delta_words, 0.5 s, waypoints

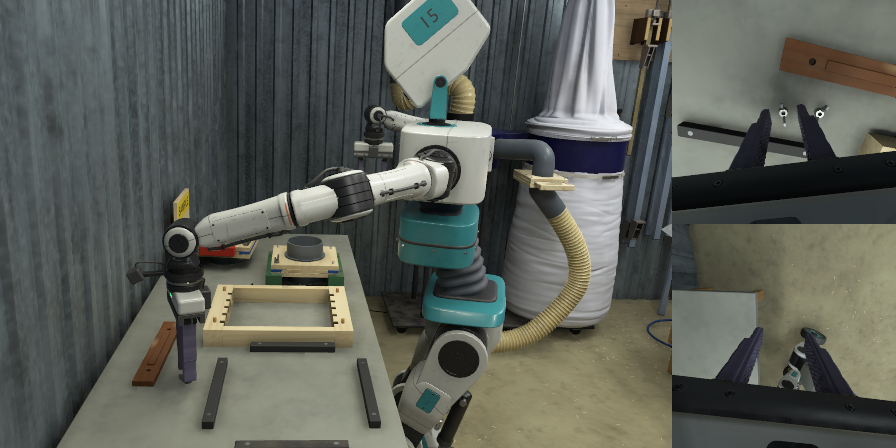R 137 439 1997, 0 100 0, 100 0 -5, 60. L -259 580 1022, 0 100 0, -40 0 91, 38. Base. Camera 608, 1 27 96, 100 -4 0

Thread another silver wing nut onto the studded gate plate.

R right 0 tipaway 0 L right 1 down 14 near 1 tipaway 0 close 38 B500500500
